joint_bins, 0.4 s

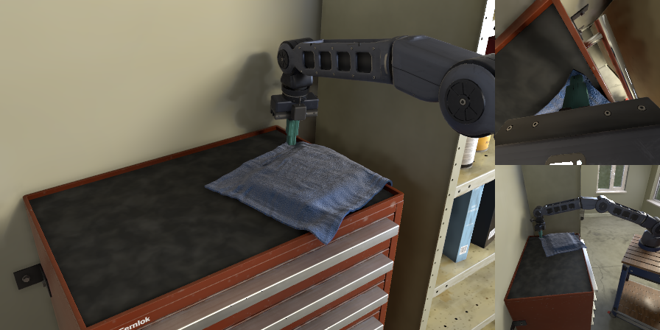R joints -33 63 -1 38 1 74 15, 996 474 976, 7 5 -100, 30 -95 -3, 0. Camera -139 513 1496, 88 6 -46, 6 -100 -2

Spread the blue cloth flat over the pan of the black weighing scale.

128 129 128 127 128 128 128 0
